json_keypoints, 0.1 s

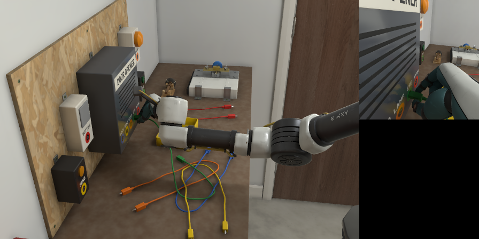R 521 -688 127, 56 -36 -75, -24 -93 26, 3, tips 13 38 123, 15 66 127, 6 45 63, -10 43 56, -22 42 51. Base. Camera 466 361 700, -6 -87 -49, -100 8 -2
{"arm": {"points": [453.4, -645.2, 216.2, 523.5, -677.4, 123.5, 517.9, -698.9, 129.6], "thumb": [13.1, 37.5, 122.8], "index": [14.8, 66.2, 126.7], "middle": [6.5, 44.9, 63.1], "ring": [-10.0, 42.9, 55.9], "little": [-22.2, 41.5, 50.9]}, "base": [0.0, 0.0, 0.000]}

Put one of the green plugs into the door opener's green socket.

{"arm": {"points": [437.2, -634.8, 229.2, 507.6, -662.8, 134.9, 500.2, -691.2, 142.7], "thumb": [14.1, 28.5, 123.8], "index": [14.8, 67.2, 124.7], "middle": [6.5, 42.9, 66.1], "ring": [-10.0, 40.9, 59.9], "little": [-21.3, 40.5, 54.9]}, "base": [0.1, 0.0, 0.000]}
